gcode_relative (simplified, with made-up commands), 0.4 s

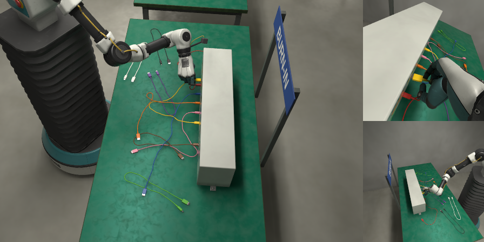R 288 -657 103, 17 -25 -95, -82 -57 0, 0, tips 18 35 106, 19 58 107, 6 43 70, -10 41 61, -21 40 55. Base. Camera -635 -1265 1344, 46 34 -82, 62 -78 3

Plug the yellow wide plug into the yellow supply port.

G91 G1 X0.0 Y0.0 Z0.0 A0.0 B0.0 C0.0 S12.2
M100 (thumb) -0.1 -1.0 -0.3
M100 (index) -0.1 1.4 -0.1
M100 (middle) 0.1 -0.3 2.0
M100 (ring) 0.1 0.1 2.1
M100 (little) -0.2 -0.3 1.8
